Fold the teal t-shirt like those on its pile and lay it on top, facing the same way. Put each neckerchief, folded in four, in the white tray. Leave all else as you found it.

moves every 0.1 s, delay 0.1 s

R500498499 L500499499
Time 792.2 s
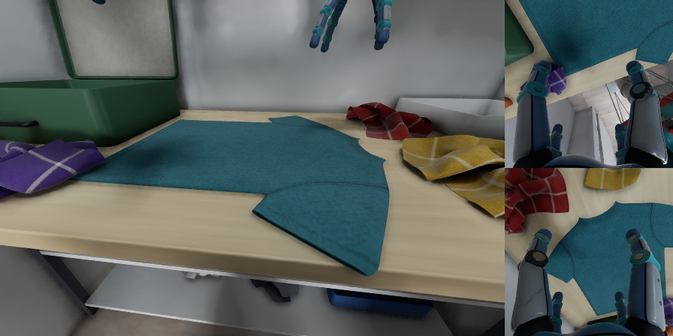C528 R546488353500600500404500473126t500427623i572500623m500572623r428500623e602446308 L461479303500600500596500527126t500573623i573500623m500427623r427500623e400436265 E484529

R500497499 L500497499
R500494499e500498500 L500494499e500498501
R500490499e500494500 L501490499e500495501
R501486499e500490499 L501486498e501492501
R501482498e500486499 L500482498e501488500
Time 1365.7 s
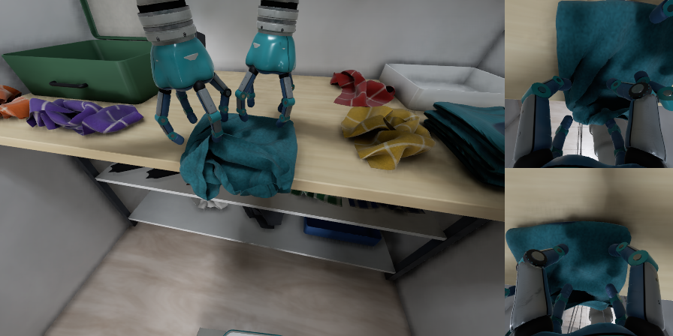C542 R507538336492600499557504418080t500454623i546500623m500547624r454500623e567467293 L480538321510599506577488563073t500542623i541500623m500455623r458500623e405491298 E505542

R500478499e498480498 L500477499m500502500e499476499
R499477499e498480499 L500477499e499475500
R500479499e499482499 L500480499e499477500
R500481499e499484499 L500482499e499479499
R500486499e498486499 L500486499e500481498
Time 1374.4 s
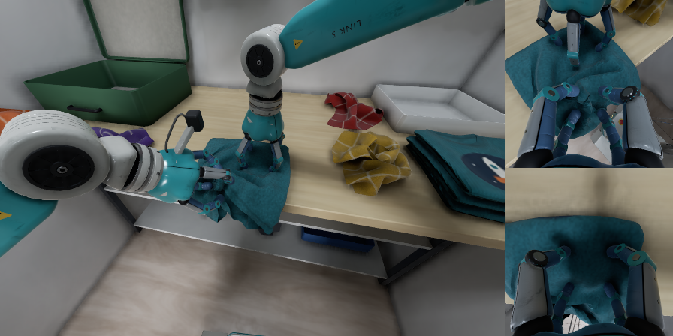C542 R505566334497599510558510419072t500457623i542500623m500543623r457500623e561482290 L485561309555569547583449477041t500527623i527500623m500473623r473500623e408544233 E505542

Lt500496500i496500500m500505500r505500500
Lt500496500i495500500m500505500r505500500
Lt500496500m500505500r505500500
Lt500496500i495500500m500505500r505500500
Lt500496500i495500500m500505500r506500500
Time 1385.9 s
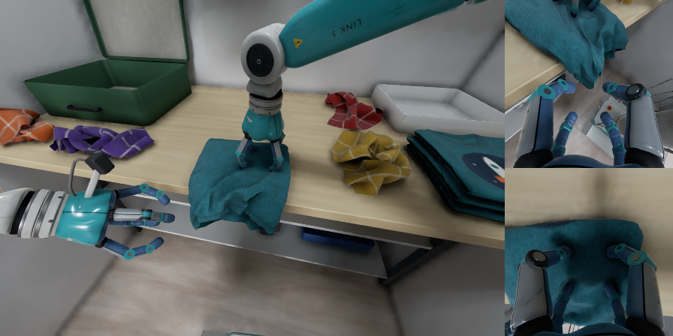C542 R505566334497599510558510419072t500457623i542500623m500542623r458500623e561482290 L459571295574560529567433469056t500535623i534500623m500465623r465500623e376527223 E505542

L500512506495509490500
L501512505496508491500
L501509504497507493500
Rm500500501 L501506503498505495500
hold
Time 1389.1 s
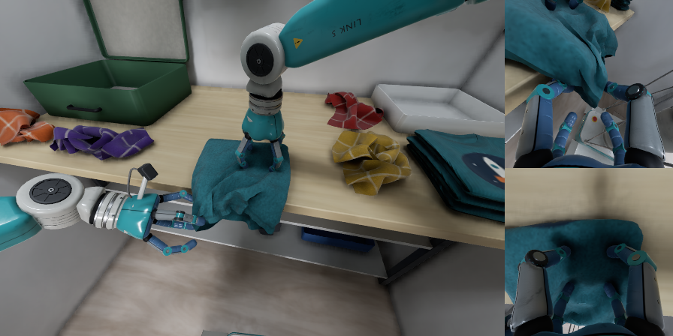C542 R505566334497599510558510419072t500457623i542500623m500543623r458500623e561482290 L472580299588547510547419465056t500535623i535500623m500465623r465500623e387534237 E505542

Lt500496500i495500500m500505500
Lt500496500i495500500m500505500r504500500
Lt500496500i495500500m500505500r504500500
Lt500496500i495500500m500505500r504500500
Lt500496500i495500500m500505500r504500500
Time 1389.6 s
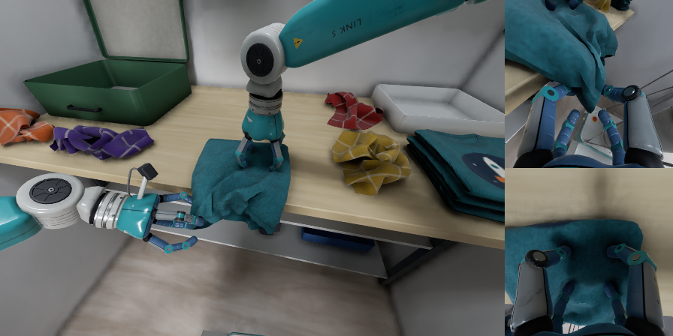C542 R505566334497599510558510419072t500457623i542500623m500543623r458500623e561482290 L472580299588547509547419465043t500528623i528500623m500472623r471500623e387534237 E505542

Rm500500501 Lt500496500i495500500m500505500r504500500
Lt500496500i495500500m500505500r504500500
Lt500496500i495500500m500505500r504500500
Lt500496500i494500500m500505500r504500500
Lt500496500i494500500m500505500r504500500
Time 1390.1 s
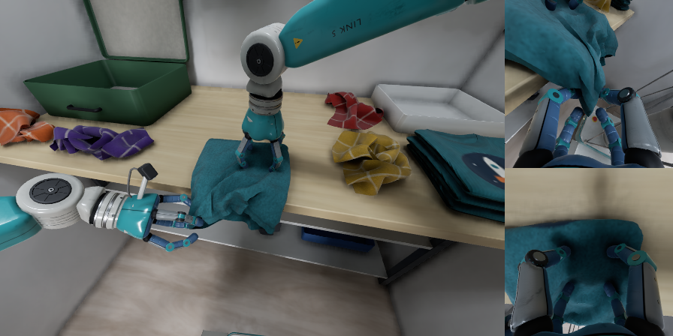C542 R505566334497599510558510419072t500457623i542500623m500543624r458500623e561482290 L472580299588547509547419465030t500522623i521500623m500479623r477500623e387534237 E505542

Rm500500499 Lt500496500i494500500m500505500r504500500
Lt500496500i494500500m500505500r505500500
Lt500496500i494500500m500505500r505500500
Lt500496500i494500499m500505500r505500500
Lt500496500i494500499m500505500r505500500
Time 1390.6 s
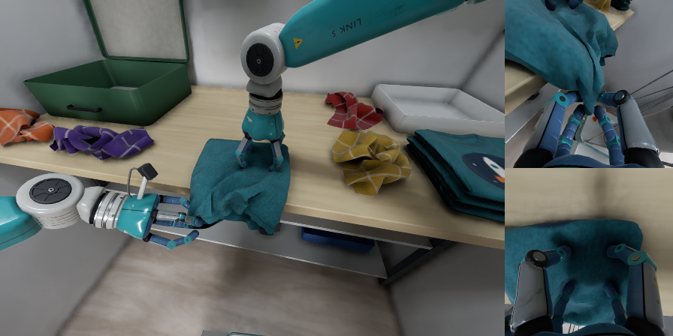C542 R505566334497599510558510419072t500457623i542500623m500542623r458500623e561482290 L472580299588547509547419465017t500516623i513500624m500486623r483500623e387534237 E505542

Lt500496500i494500500m500506500r505500500
Lt500496500i495500500m500506500r505500500
Lt500495500i494500500m500507499r505500500
Lt500495500i492500501m500508500r506500500
Lt500494499i491500500m500510500r507500499
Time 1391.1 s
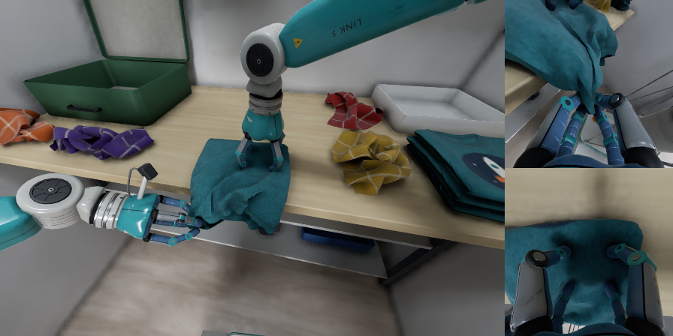C542 R505566334497599510558510419072t500457623i542500623m500543623r458500623e561482290 L472580299588547509547419465007t500511624i508500625m500490625r488500624e387534237 E505542

Lt500492499i490500499m500511499r508500499
Lt500495498r511500500
Lt500497498i493500497r512500499
Lt500490495i485500494m500515494r516500494
Rm500500501 Lt500478488i468500481m500532481r528500478
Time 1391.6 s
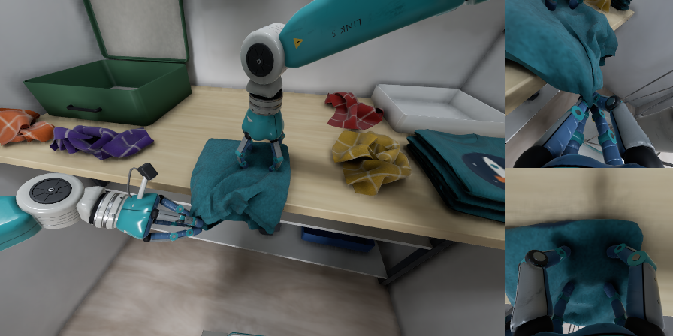C542 R505566334497599510558510419072t500457623i542500623m500543623r458500623e561482290 L472580299588547509547419465004t500511625i507500628m500493628r491500628e387534237 E505542

Lt500469478i455500463m500545463r539500461
Lt500467474i451500455m500548455r542500455
Lm500547456r541500457
L500498499r540500458
Rm500501500
L500498500
hold
L500497500
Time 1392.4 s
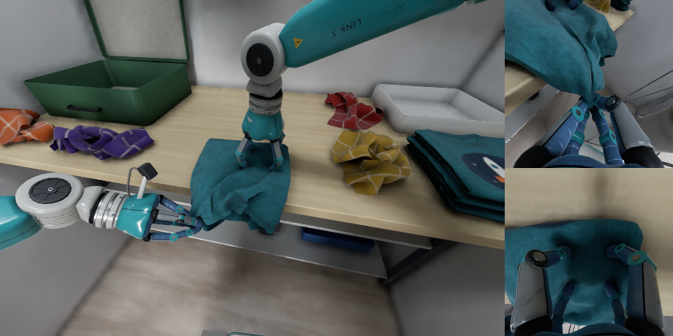C542 R505566334497599510558510419072t500457623i542500623m500543624r458500623e561482290 L472580299588547509547419465001t500510625i506500628m500495627r493500626e386534237 E505542

Rm500500499
L500498500
L500498500
L500497500
hold
hold
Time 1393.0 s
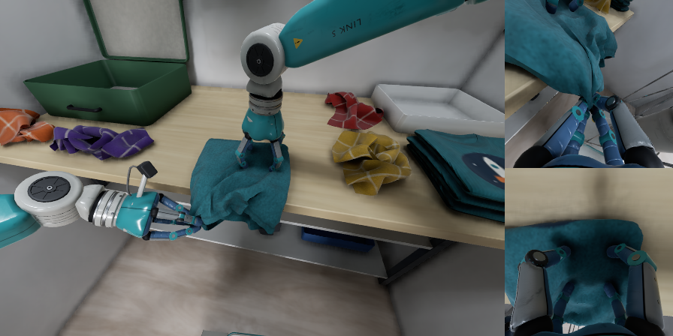C542 R505566334497599510558510419072t500457623i542500623m500543623r458500623e561482290 L472579299588547509547419465001t500510625i506500628m500495627r493500626e386534237 E505542

L500498500
hold
Rm500501501 L500498499
L500498499
Rm500500501 L500498500
L500498500
hold
